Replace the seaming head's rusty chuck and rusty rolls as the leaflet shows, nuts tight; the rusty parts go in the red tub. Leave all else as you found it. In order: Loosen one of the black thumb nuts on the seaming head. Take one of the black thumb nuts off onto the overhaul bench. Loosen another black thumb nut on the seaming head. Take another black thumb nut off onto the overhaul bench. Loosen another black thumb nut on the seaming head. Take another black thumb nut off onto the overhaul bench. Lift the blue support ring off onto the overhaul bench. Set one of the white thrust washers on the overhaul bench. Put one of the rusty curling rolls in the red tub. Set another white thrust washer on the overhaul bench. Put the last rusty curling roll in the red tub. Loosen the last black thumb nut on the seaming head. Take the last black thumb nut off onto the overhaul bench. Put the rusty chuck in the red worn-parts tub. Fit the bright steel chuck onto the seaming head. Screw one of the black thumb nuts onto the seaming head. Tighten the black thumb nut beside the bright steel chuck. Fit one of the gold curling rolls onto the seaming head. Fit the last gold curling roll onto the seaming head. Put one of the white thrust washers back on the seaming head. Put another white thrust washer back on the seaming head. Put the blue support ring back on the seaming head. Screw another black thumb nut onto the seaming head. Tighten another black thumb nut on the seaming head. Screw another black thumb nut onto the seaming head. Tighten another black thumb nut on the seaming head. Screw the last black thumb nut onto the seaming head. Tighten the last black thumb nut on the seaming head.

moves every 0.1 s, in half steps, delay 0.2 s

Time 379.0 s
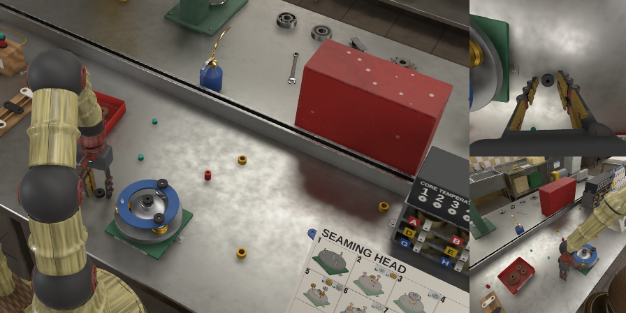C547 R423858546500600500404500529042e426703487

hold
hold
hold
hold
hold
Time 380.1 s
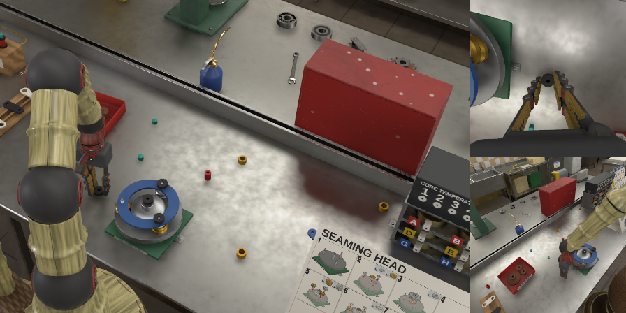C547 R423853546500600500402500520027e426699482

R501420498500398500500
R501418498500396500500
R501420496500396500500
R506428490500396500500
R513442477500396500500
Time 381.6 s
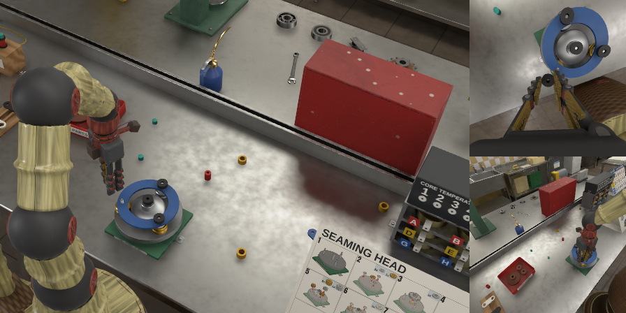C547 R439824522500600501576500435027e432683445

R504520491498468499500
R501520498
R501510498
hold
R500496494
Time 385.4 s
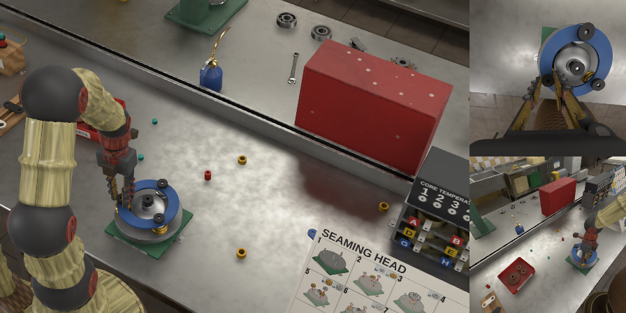C547 R443834521500600500593500463027e434686454

R499504497500622500500
R499504497500622500500
R499504497500622500500
R500504496500622500500
R500504496500624500500
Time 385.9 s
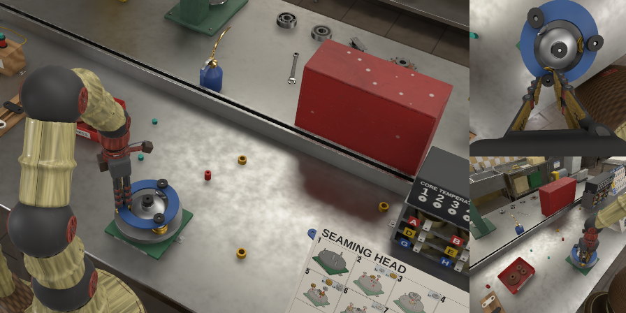C547 R443834522500600500519500402027e434686454

R500504496499624502500
R498504495499622502500
R498504495499622502500
R498504495499622502500
R498504495499624502500
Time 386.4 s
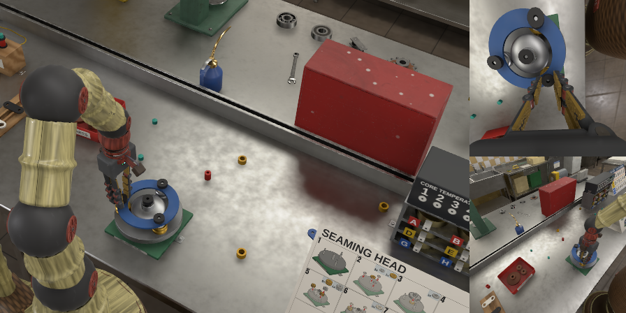C547 R444834522500600501432501427027e434686454

R496502494499622502500
R495502496499622502500
R495502496499622502500
R495502496499624502500
R495502496499624502500
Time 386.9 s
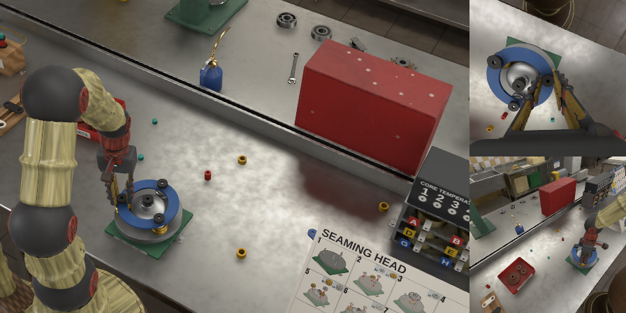C547 R444834522501600500403501522027e434686454

R495502496501622503500
R495502496501622503500
R494502498499622502500
R494502498499624502500
R496502499502624501500
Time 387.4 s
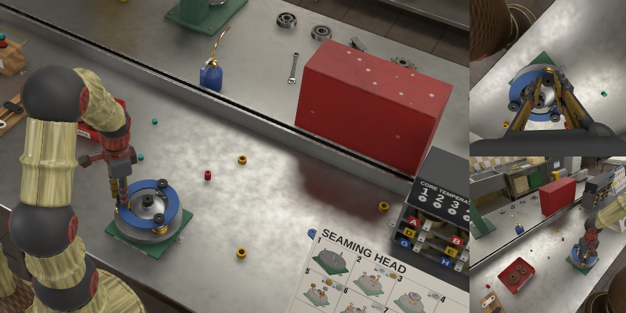C547 R444834521501600500481500598027e434686454

R496502499502622501500
R496502499502622501500
R496502499502622501500
R496502499502624501500
R498502499502616501500
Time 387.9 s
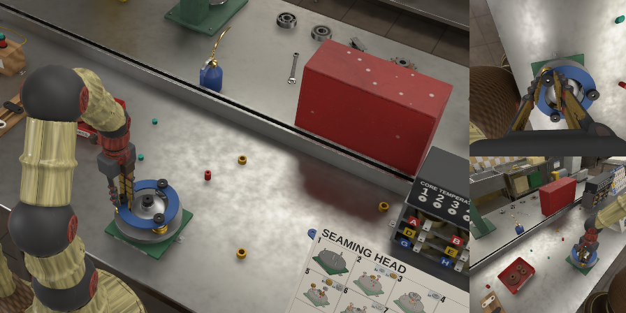C547 R444834521501600500568500573027e434686454

R498502499502576501500
R498502499502532501500
hold
hold
R498502499500500500510
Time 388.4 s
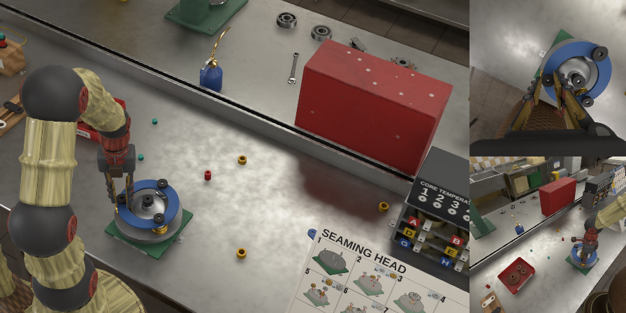C547 R443834521500600500600500507027e434686454

hold
hold
hold
hold
hold
hold
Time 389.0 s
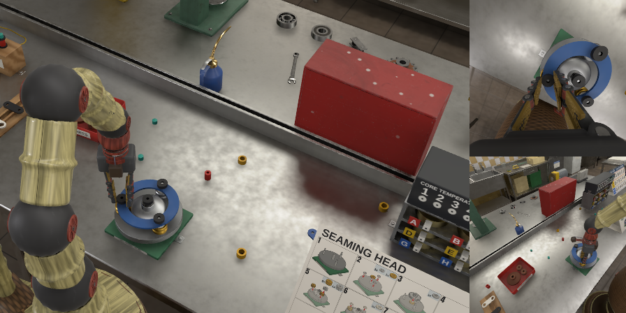C547 R443834521500600499600500506027e434686455

hold
R500496494502494501500
R500496494502454501500
R501496496500410500500
R501496498500384500500
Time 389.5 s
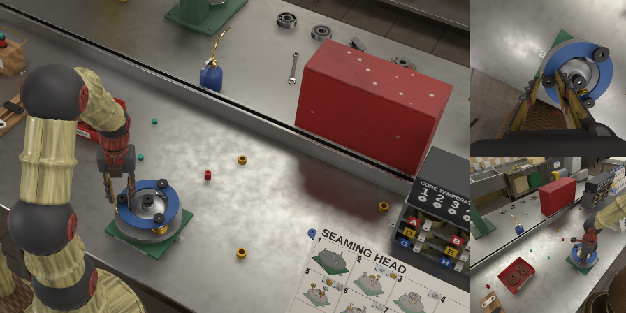C547 R443835522500600500600500510037e434686454

R501496498500380500500
R499498497502380501500
R500496496502380501500
R500496496500378500500
R501496498500378500500
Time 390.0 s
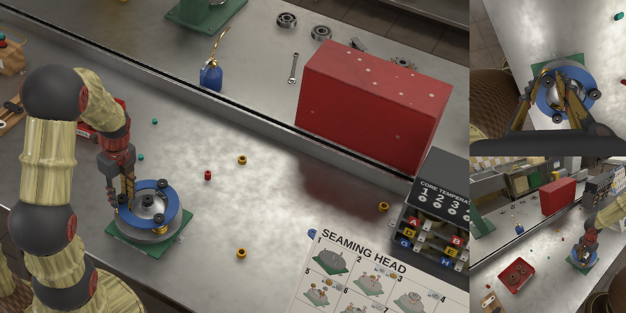C547 R443835522500600500547500588037e434686454

R501498498500378500500
R501498498500380500500
R501498496500380500500
R499496497502380501500
R499496497502378501500
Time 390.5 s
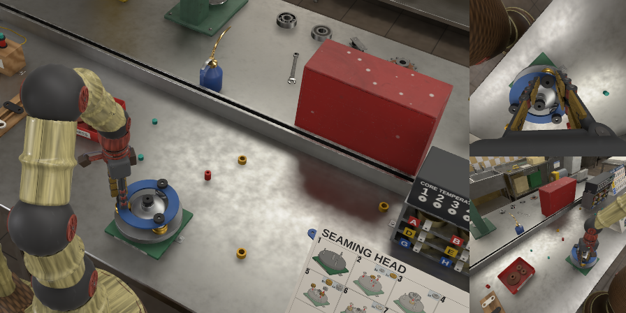C547 R443835522500600500446500584037e434686454

R501496498500378500500
R501498496500378500500
R501498498500380500500
R500498496502380501500
R499496497503380499500
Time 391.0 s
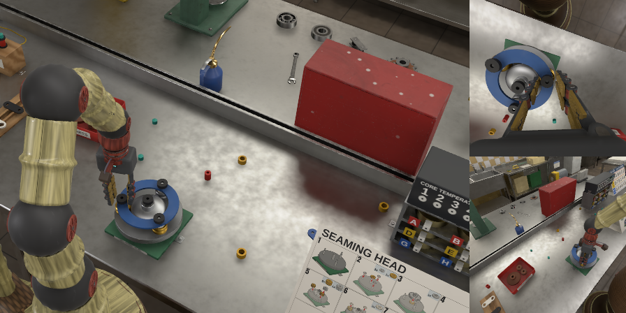C547 R443834522500600500400500506037e434686455

R500496496503380499500
R501496498500378500500
R501498498500378500500
R501498498500378500500
R500498496500380500500
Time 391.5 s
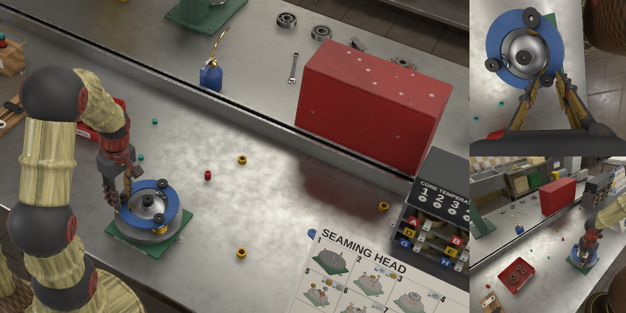C547 R443834522500600500454500411037e434686454

R500496496500388500500
R499496497502426501500
R501496498502468501500
hold
hold
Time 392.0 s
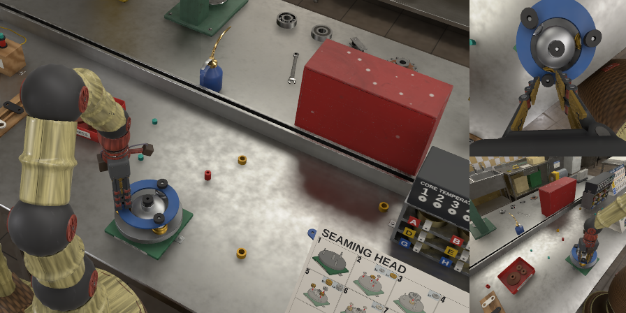C547 R443835522500600500536500407037e434686454

hold
R499498497500500500482
hold
hold
hold
hold
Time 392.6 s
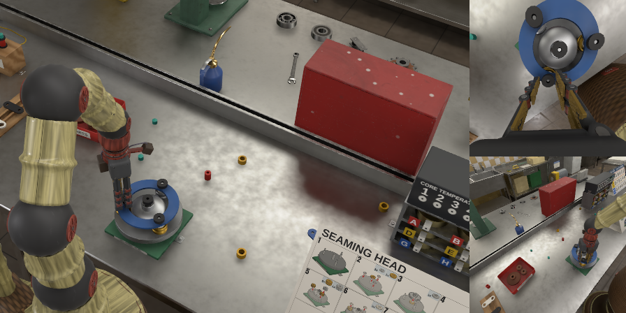C547 R443835522500600500537500407037e434686454

hold
hold
hold
hold
hold
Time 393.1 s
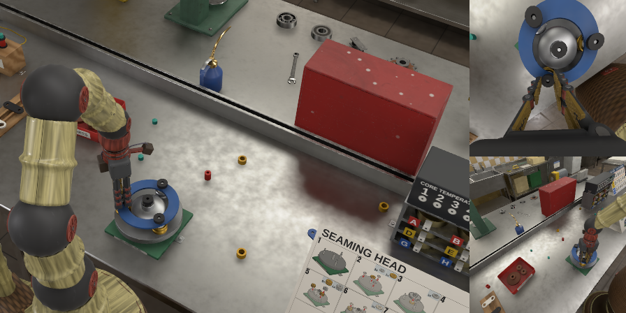C547 R443835522500600500537500407027e434686454

R501496498500526500504
R501496498500570500500
R501496498500606500500
R501496496500618500500
R500496496500620500500
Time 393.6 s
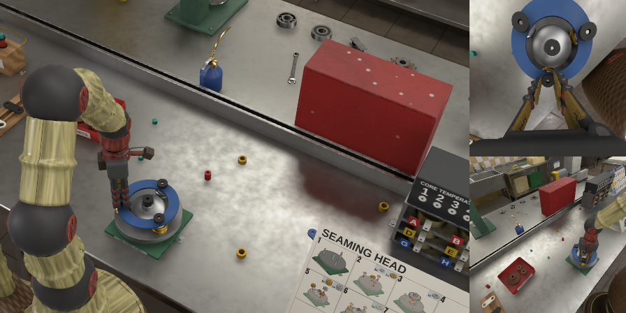C547 R443835522500600500497500400026e434686454

R500496496498622499500
R500496496498622499500
R500496496500622500500
R498496495500620500500
R498496495499622502500
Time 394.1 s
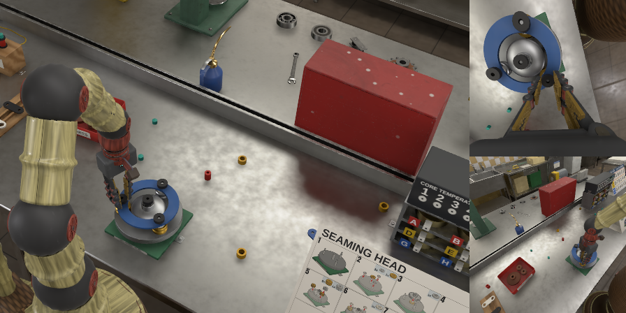C547 R443835522500600501412500452027e434686454

R498496495499622502500
R496494494499622502500
R496494494499620502500
R496494494499622502500
R496494494499622502500
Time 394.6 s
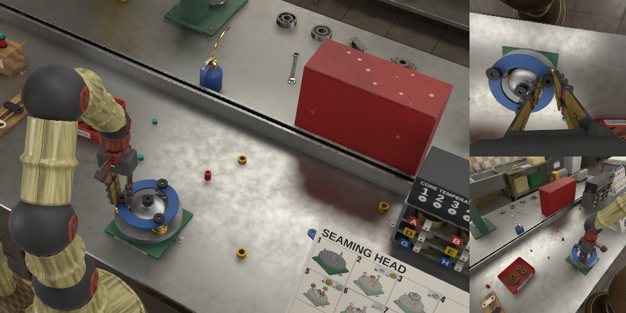C547 R444835522501600500415500552027e434686454

R495494496499622502500
R495494496499620502500
R495494496499620502500
R494494498499622502500
R494494498501622503500
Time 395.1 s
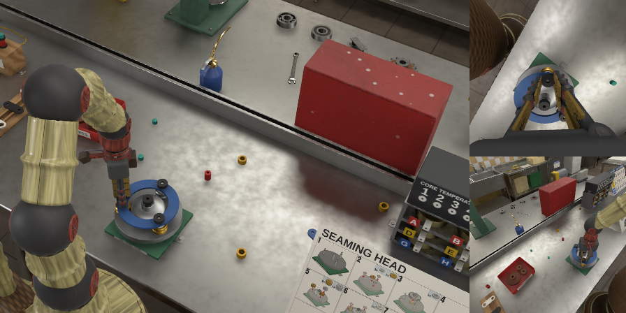C547 R444835521501600500502500600027e434686454

R494494498501622503500
R494494500501622503500
R496494500500622500500
R496494500500620500500
R496494500502596501500
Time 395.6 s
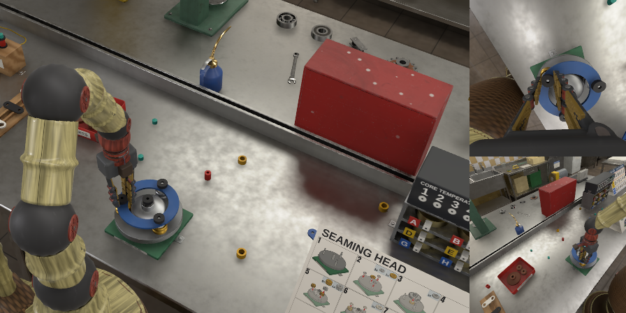C547 R444835521500600500583500556027e434686454

R497494501502552501500
hold
hold
hold
R497494501502500501511
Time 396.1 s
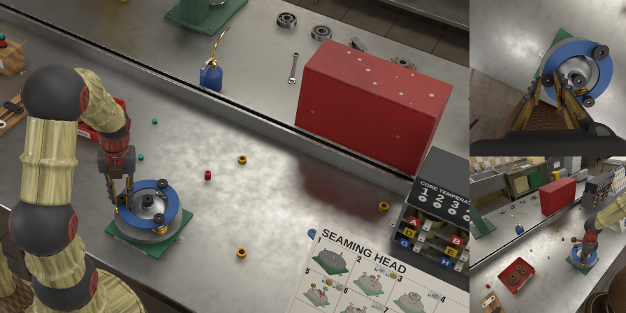C547 R443835521501600500600500505027e434686455

hold
hold
hold
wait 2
R502496494500474500500
R501496496500430500500
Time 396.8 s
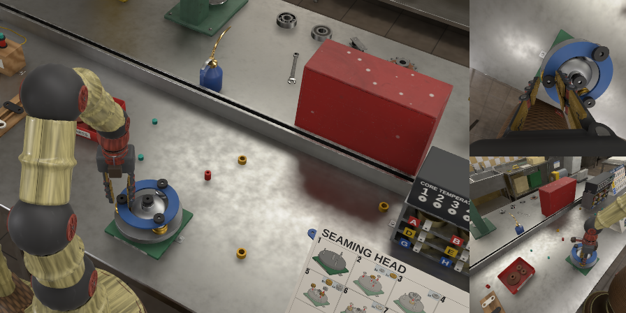C547 R443835522500600500600500505038e434686454

R500496496500394500500
R499498497500380500500
R499498497500378500500
R501498498500378500500
R501496496500380500500
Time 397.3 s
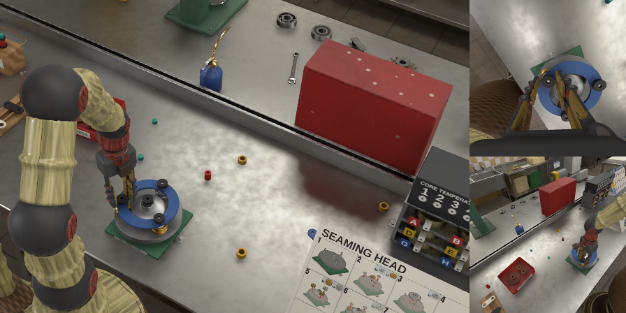C547 R443835522500600500572500570038e434686454

R501496496500380500500
R499496497502378501500
R499496497500378500500
R500498496500380500500
R501498498500380500500
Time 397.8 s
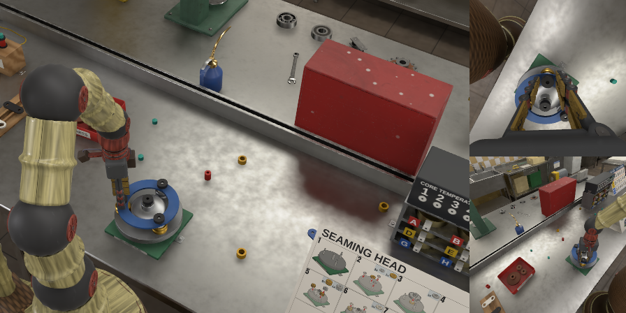C547 R443835522500600500465500594038e434686454

R501498498500380500500
R501496498500378500500
R500496496500378500500
R500496496500378500500
R501496496500380500500
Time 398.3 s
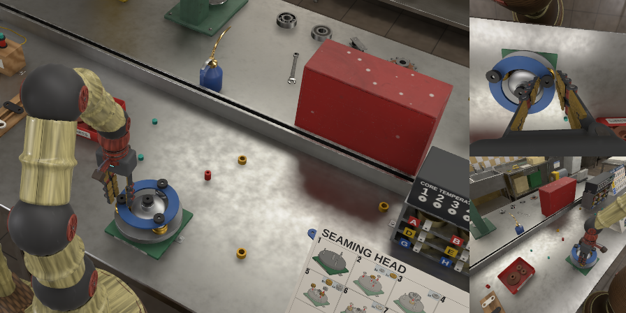C547 R443835522500600500404500527038e434686454

R501496498500380500500
R501498498502380501500
R499498497502378501500
R500498496500378500500
R501496498501378498500
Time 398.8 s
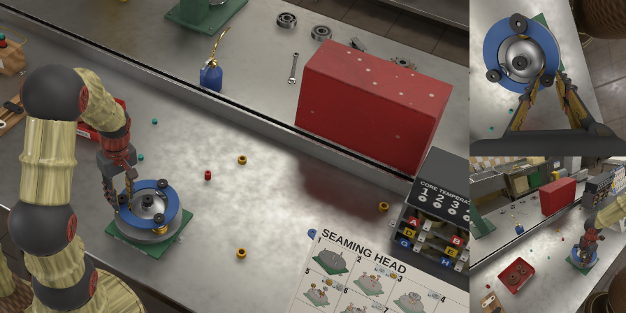C547 R443835522500600500436500423038e434686454

R501496498500380500500
R499496497502380501500
R499496497502404501500
R501498496502448501500
hold
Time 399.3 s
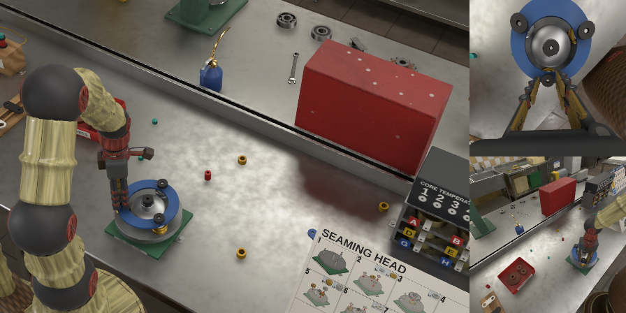C547 R443835522500600500530500405038e434686454

hold
R499496497
hold
hold
R501496498500500500482
hold
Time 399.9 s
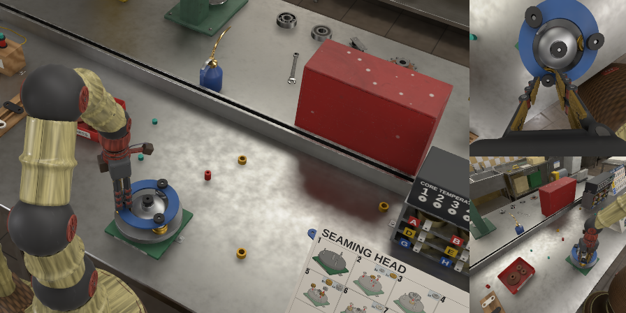C547 R443835522500600500536500407038e434686454

hold
R500498496
hold
hold
hold
